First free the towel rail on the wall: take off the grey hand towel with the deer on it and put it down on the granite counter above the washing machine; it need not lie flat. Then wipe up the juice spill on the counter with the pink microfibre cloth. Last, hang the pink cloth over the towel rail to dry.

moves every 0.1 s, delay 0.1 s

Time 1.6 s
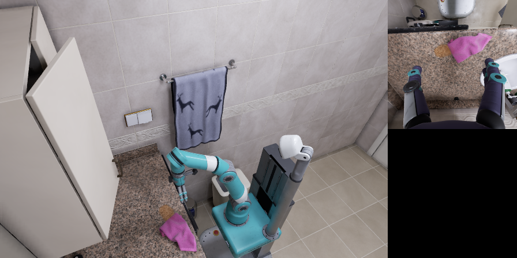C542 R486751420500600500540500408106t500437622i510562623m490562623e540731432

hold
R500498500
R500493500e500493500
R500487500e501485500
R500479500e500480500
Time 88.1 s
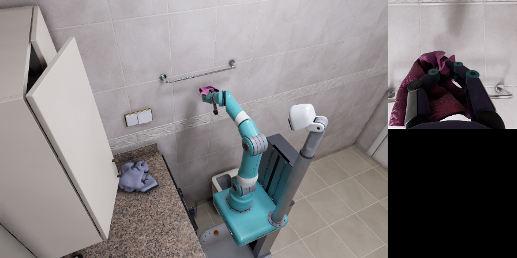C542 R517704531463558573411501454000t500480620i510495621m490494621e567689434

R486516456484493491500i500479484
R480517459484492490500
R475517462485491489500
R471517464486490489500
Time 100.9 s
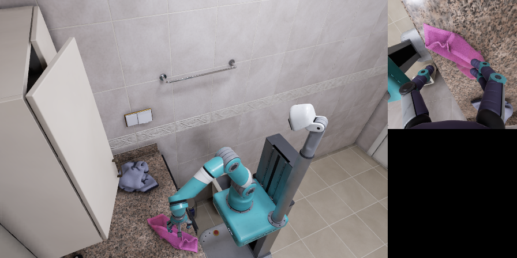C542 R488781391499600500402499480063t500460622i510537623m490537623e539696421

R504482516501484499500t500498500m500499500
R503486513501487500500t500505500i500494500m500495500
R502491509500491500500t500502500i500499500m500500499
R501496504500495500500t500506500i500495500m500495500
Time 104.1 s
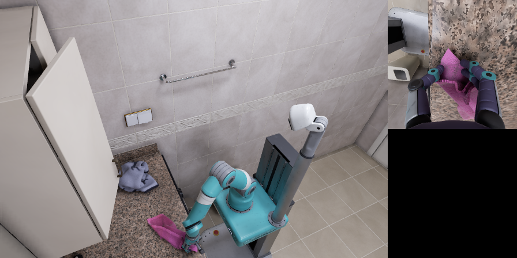C542 R502813380500600500419500442026t500480622i510519623m490521623e532704407

R500502501t500504500i500495500m500495500
Rt500504500i500495500
Rt500504500i500495500m500496500
Rt500504500i500495500m500496500
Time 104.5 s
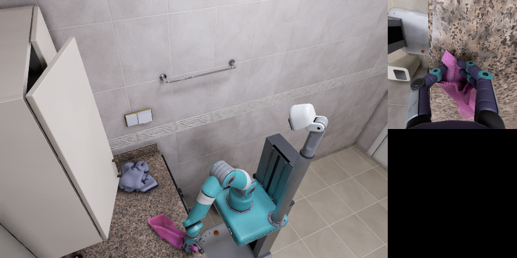C542 R502813381500600500419500442017t500484622i510514623m490517623e532704407

Rt500504501i500495500
Rt500504501i500495500m500497501
Rt500504501i500495500m500497501
Rt500505500i500494500m500497501
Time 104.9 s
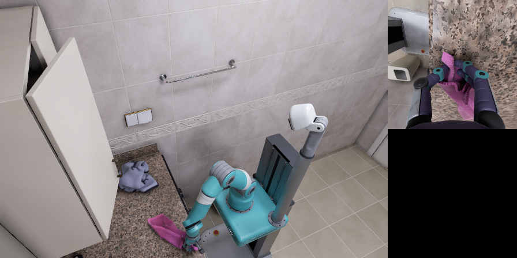C542 R502813381500600500419500442010t500488622i510509623m490514623e532704407

Rt500505500i500494500m500496501
Rt500506499i500494499m500495500
Rt500501500i500493499m500495500
Ri500492499m500494500
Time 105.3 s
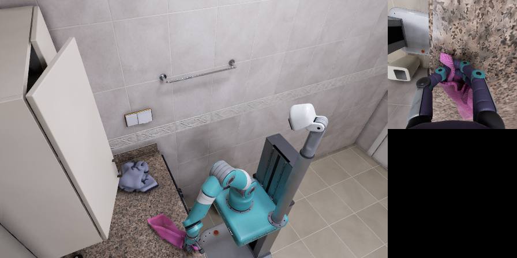C542 R502813381500600500419500442004t500490623i510506625m490510623e532704407

Ri500496499
Rm500494500
Rt500503499i500494498m500498499
Rt500516492i500484492m500489494
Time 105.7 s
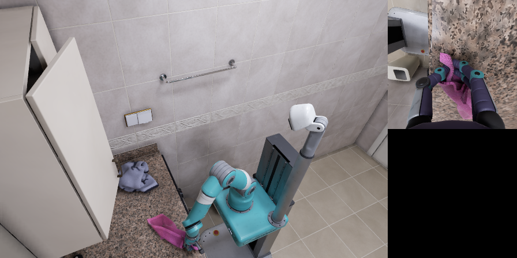C542 R502813381500600500419500442003t500489623i510505625m490508624e532704407

Rt500528483i500475485m500480488
Rt500535474i500469479m500473483
Rm500474484
hold
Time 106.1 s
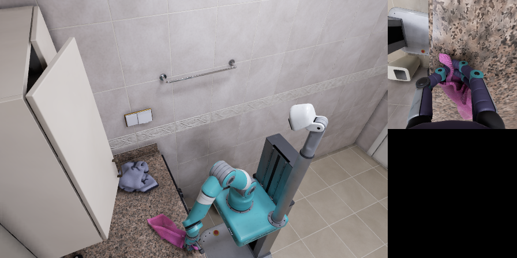C542 R502813381500600500419500442000t500491622i510504624m490507622e532704407

Rt500533476
hold
R500500500
R498491502
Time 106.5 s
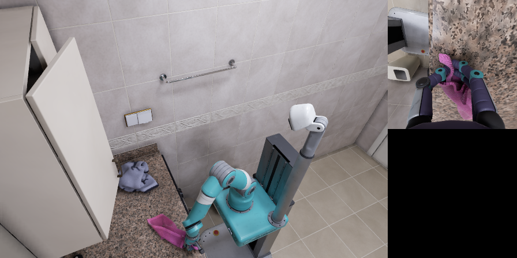C542 R502813381500600500419500442000t500491622i510504624m490507622e532704407

R496480504
R494470507500499501500
R492464510
R488458513502497502500
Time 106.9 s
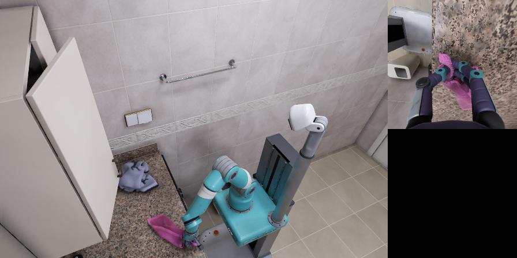C542 R500802383499600500419499441000t500491622i510504624m490507622e537699413

R484454517503496504500
R482452520503495505500
R481452522504494505500
R480453523504493505500
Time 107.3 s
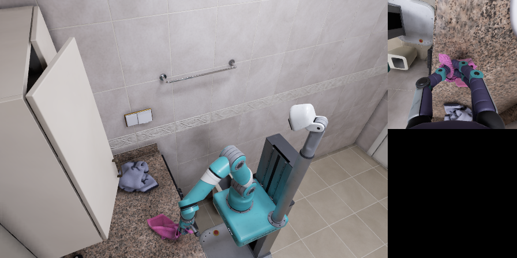C542 R493783391493600504424497435000t500491622i510504624m490507622e544694422

R480454525504493506500
R481455528505493506500
R482457532505492507500
R482460535505491507500
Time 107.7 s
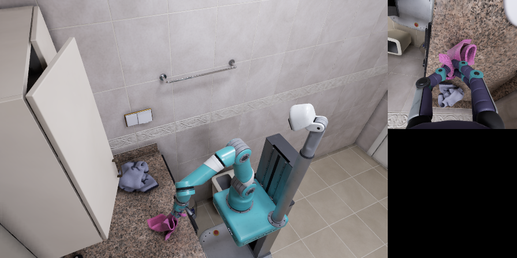C542 R485764403483598508431494427000t500491622i510504624m490507622e550691429

R482463538506491508500
R483466541506491508500
R483468543506491509500
R483469544506490509500
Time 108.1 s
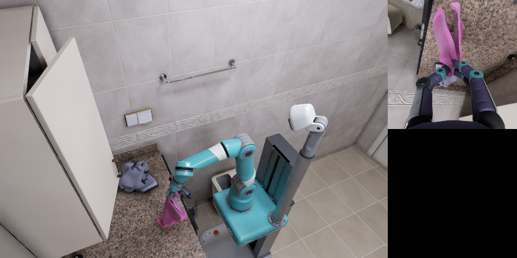C542 R477749419471595511442492419000t500491622i510504624m490507622e556690434

R484469544506490509500
R484469544506490509500
R484470544506490509500
R485472542506490508500
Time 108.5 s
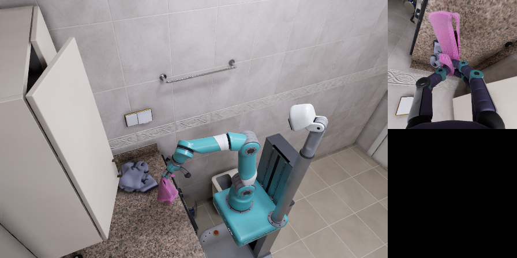C542 R471737438457590513456492411000t500491622i510504624m490507622e560689437

R486474539506491508500
R489480530505494506500
R492486520503496504500
R496493510502497502500
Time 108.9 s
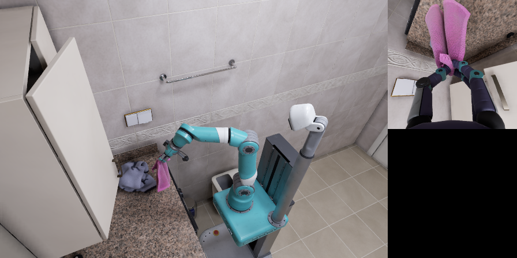C542 R466728450449585513465494406000t500491622i510504624m490507622e560689438

R498497505
hold
hold
hold
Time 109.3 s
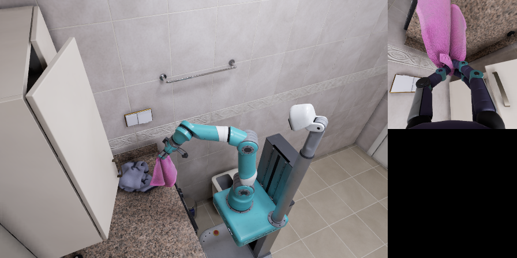C542 R465727452448584514467495406000t500491622i510504624m490507622e559689438

hold
hold
hold
hold
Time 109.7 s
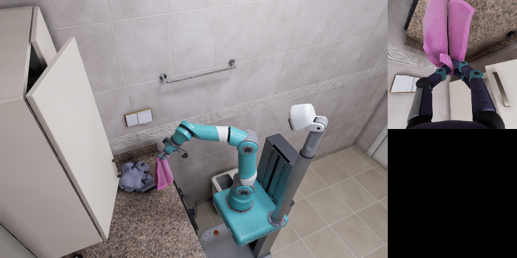C542 R465727452448584514467495406000t500491622i510504624m490507622e559689438

hold
hold
hold
hold
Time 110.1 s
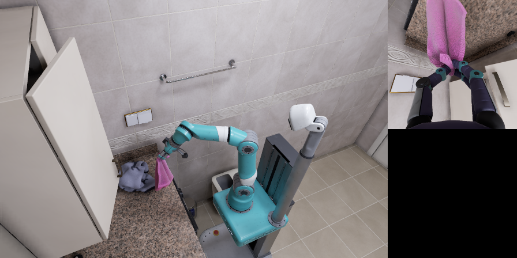C542 R465727452448584514467495406000t500491622i510504624m490507622e559689438

hold
hold
hold
hold
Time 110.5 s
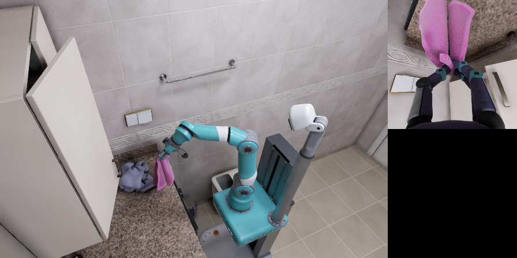C542 R465727452448584514467495406000t500491622i510504624m490507622e559689438

hold
hold
hold
hold
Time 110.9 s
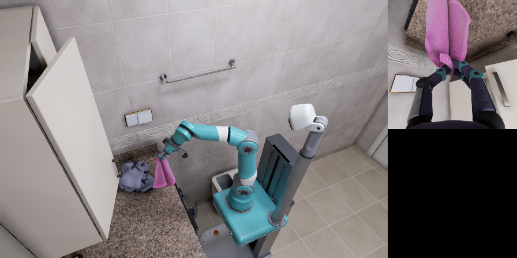C542 R465727452448584514467495406000t500491622i510504624m490507622e559689438

hold
hold
hold
hold
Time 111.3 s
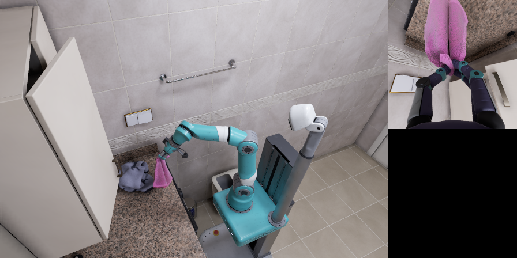C542 R465727452448584514467495406000t500491622i510504624m490507622e559689438

hold
hold
hold
hold
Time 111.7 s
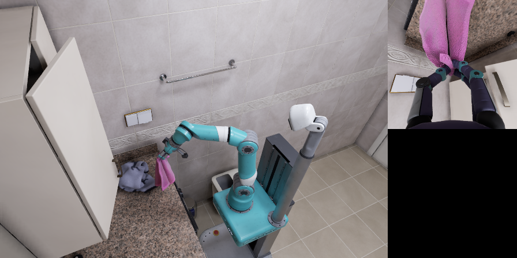C542 R465727452448584514467495406000t500491622i510504624m490507622e559689438

hold
hold
hold
hold
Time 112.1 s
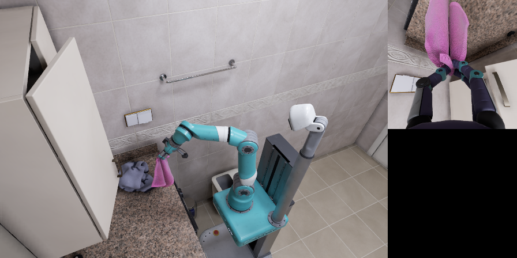C542 R465727452448584514467495406000t500491622i510504624m490507622e559689438

hold
hold
hold
hold
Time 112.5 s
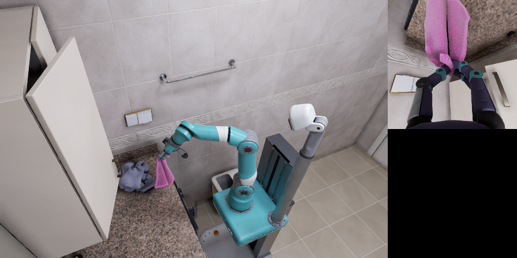C542 R465727452448584514467495406000t500491622i510504624m490507622e559689438

hold
hold
hold
hold
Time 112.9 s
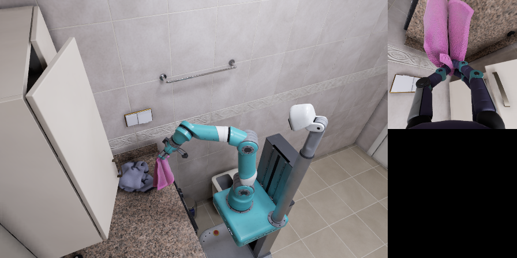C542 R465727452448584514467495406000t500491622i510504624m490507622e559689438

hold
hold
hold
hold
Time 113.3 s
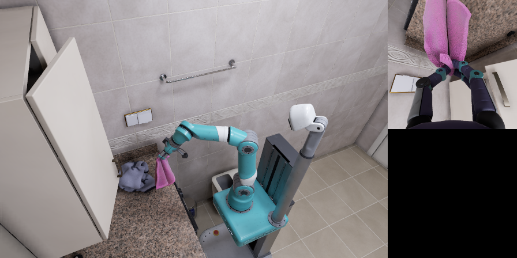C542 R465727452448584514467495406000t500491622i510504624m490507622e559689438

hold
hold
hold
hold
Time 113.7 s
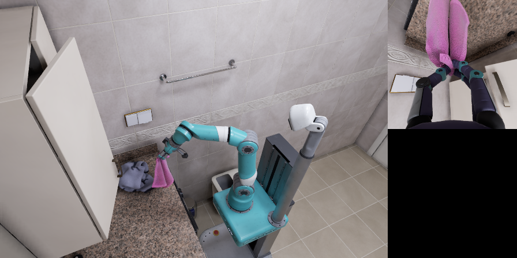C542 R465727452448584514467495406000t500491622i510504624m490507622e559689438

hold
hold
hold
hold
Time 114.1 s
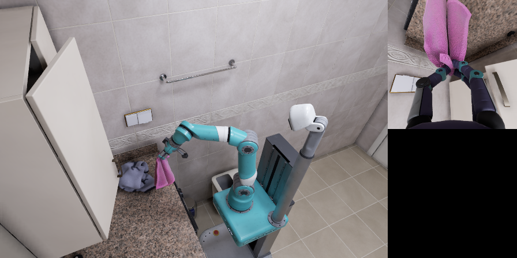C542 R465727452448584514467495406000t500491622i510504624m490507622e559689438

hold
hold
hold
hold
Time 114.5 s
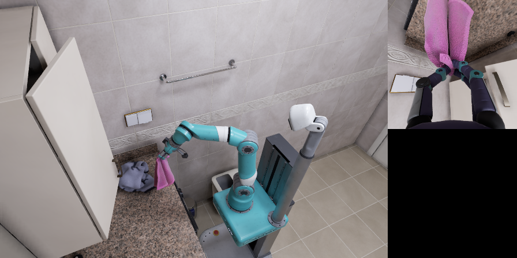C542 R465727452448584514467495406000t500491622i510504624m490507622e559689438

hold
hold
hold
hold
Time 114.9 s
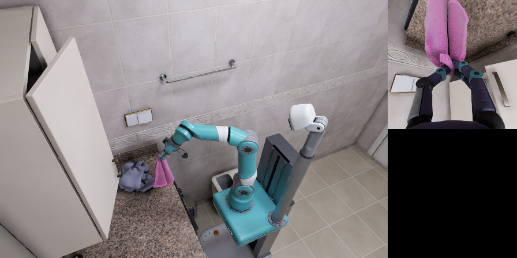C542 R465727452448584514467495406000t500491622i510504624m490507622e559689438

hold
R502491506502501503500
R503481514503502506500
R506470522506504509500
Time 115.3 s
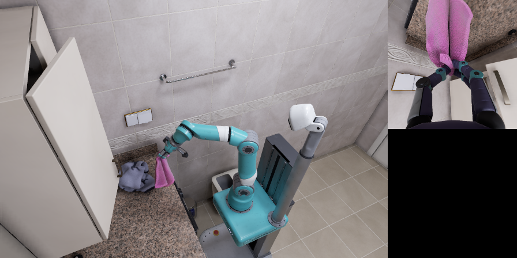C542 R466724454445582516466495406000t500491622i510504624m490507622e561689438

R507463528507505512500
R508458532509506514500
R508456534509506514500
R508455534509506514500
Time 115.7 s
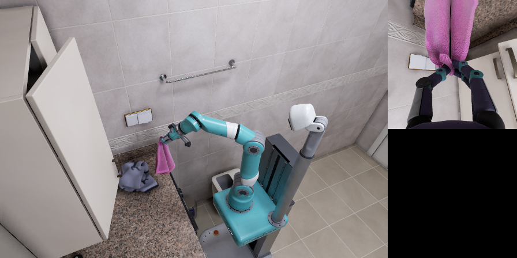C542 R469707467433568529459499409000t500491622i510504624m490507622e567689437

R508455534509506514500
R508456533510506515500
R508455534510506515500
R508455534510507515500
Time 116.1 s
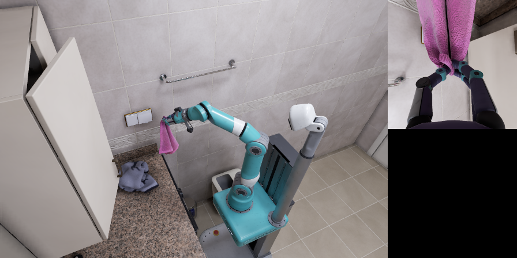C542 R471690479425551541453501412000t500491622i510503624m490507622e570689436

R508456534510507514500
R510457533510507514500
R513457533510507514500
R516457533511507514500
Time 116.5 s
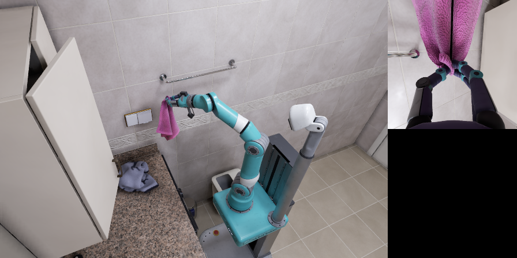C542 R476670495421527555444502417000t500491622i510503624m490507622e569689436

R518457532511508513500
R521458531511509513500
R523459531512509513500
R526459530513510512500
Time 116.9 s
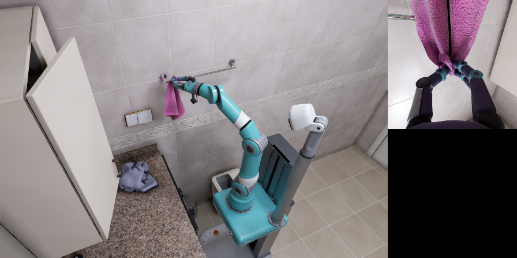C542 R484652508425503566434503425000t500491622i510503624m490507622e567689437

R528460529513510511500
R530462528512511511500
R532463528513511511500
R533464527513511511500
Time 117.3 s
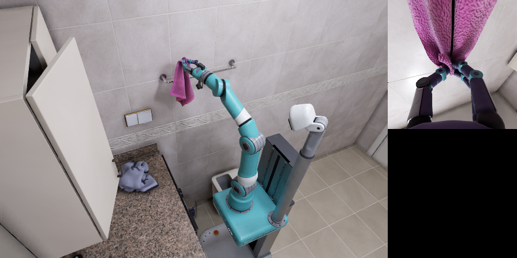C542 R496635520436480574424505436000t500491622i510503624m490506622e564689439

R534464527513512510500
R534464527513512510500
R534464527513511510500
R534465528513511510500
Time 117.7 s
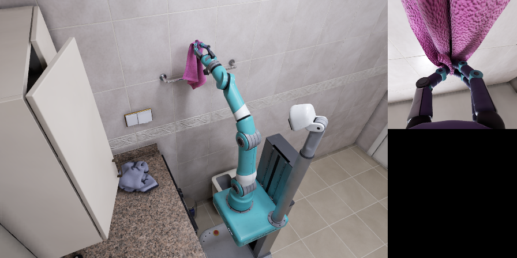C542 R510620531452459578414504449000t500491622i510503624m490506622e560690447

R531468529512511510500
R518481532510508508500
R504497536507505505500
R494509534
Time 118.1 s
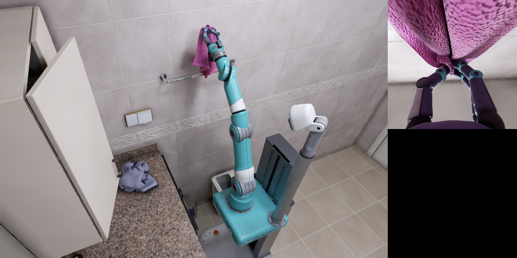C542 R519611542465445576409501459000t500491622i510503624m490506622e556693459

R490515530501501501500
R490517525499500500500
R490519523498500500500
R491520522497500499500
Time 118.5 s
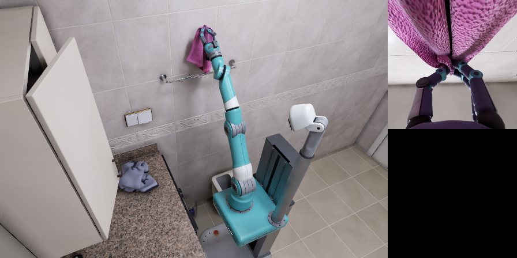C542 R515618555467445576408500460000t500491622i510503624m490506622e550700473

R491520520497500499500
R492519519496500498500
R492520518495500498500
R494520513493500497500
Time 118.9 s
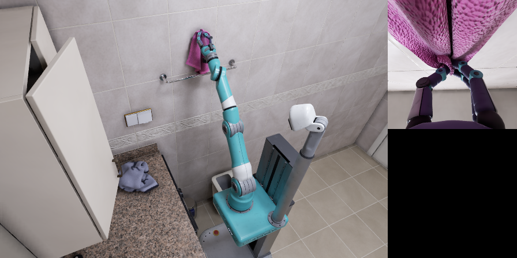C542 R511625562465449579408500460000t500491622i510503624m490506622e549702475

R497521506490500496500
R500523501487500494500
R501526500485501493500
R500527499484501493500
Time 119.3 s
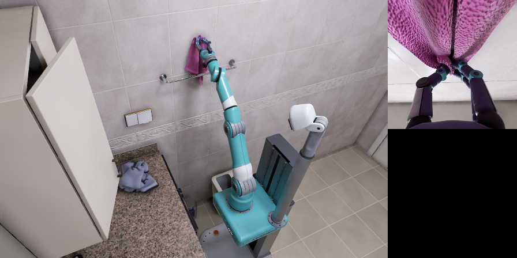C542 R510635565463463585408500460000t500492621i510503624m490506622e551699472

R500527499485500494500
R500527499486500494500
R501527500487500494500
R500524500489500495500
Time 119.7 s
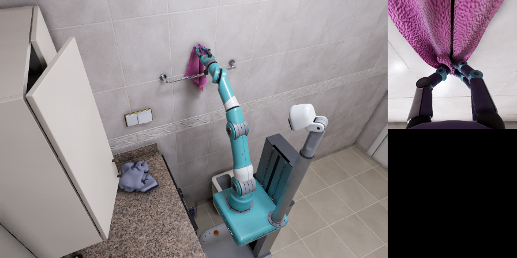C542 R510648565461487591408500460000t500492621i510503624m490506622e553696466

R500518500491500496500
R500510500
R500504500
hold
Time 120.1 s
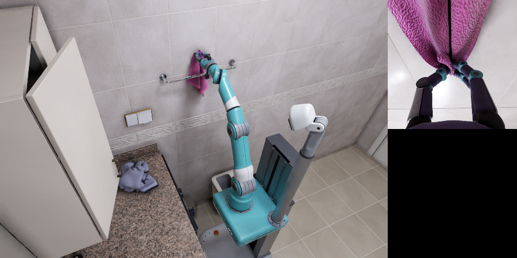C542 R510653565460496592408500460000t500492621i510503624m490505622e554695465

hold
hold
R504499491499500500500
R508499481498500499500
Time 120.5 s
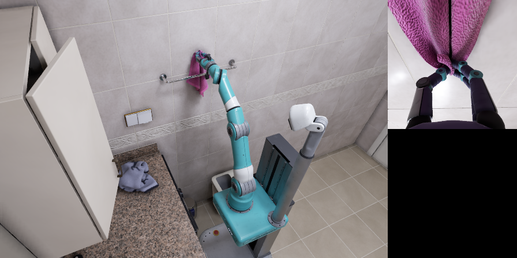C542 R511653564460496592408500460000t500492621i510503624m490505622e554695463

R512498471498500499500
R513499468497500499500
R514503468496500498500
R514507469495500498500
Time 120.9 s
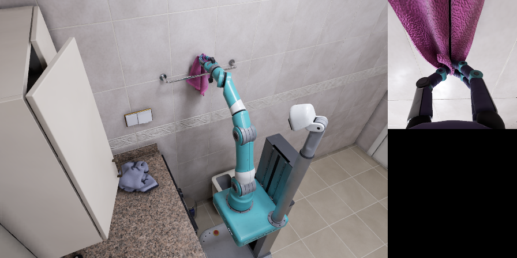C542 R516653552460500592408500460000t500492621i510503624m490505622e560690450

R513511470495500498500
R512514471495500497500
R511518473494500497500
R511521475493500497500
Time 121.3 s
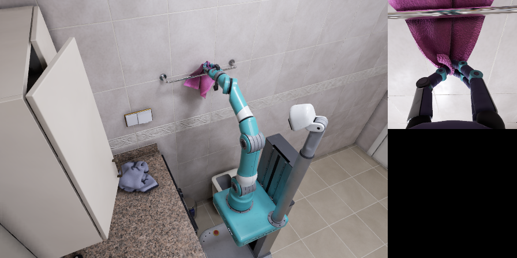C542 R520658541460506591408500460000t500492621i510503624m490505622e565689439

R510525479493500497500
R508527482493500497500
R505529487493500497500
R504530490492500497500
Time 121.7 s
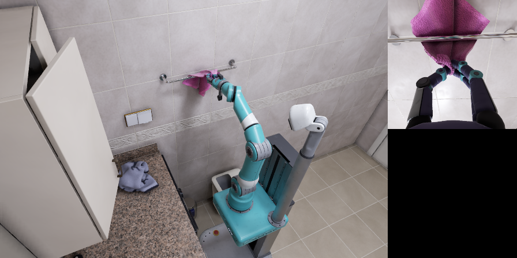C542 R524669532460516590408500460000t500492621i510503624m490505622e570690429

R503531494492500496500
R501530497493500496500
R500529500493500497500
R499528502493500497500m500476485
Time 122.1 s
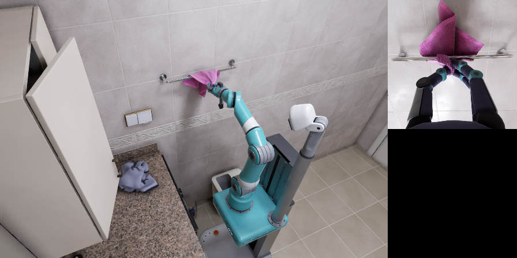C542 R525683530462528588408500460000t500492621i510503624m490505622e572691424

R499524503494500497500
R498519503495500498500
R499512502
R499506501498500499500
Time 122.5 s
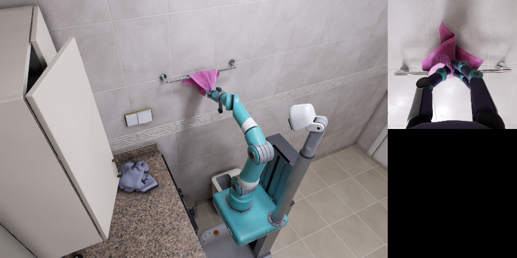C542 R525691531462535586408500460000t500492621i510503624m490505622e571690425

hold
R500500500
hold
hold
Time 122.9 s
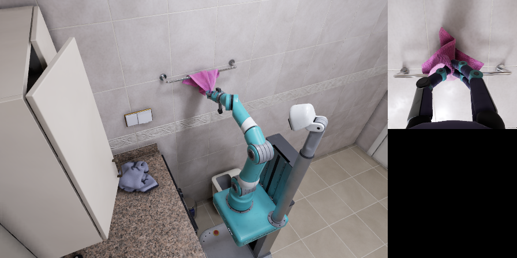C542 R525691531463536585408500460000t500492621i510503624m490505622e571690425

hold
hold
hold
hold
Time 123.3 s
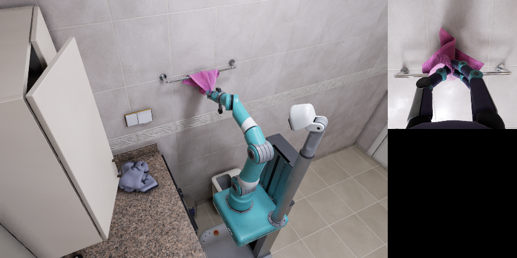C542 R525691531463536585408500460000t500492621i510503624m490505622e571690425

hold
hold
hold
hold
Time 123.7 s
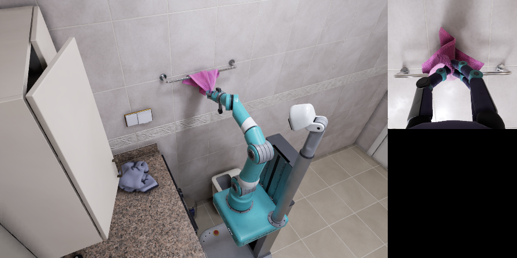C542 R525691531463536585408500460000t500492621i510503624m490505622e571690425

hold
hold
R498508505498500500500
R496516510497500499500
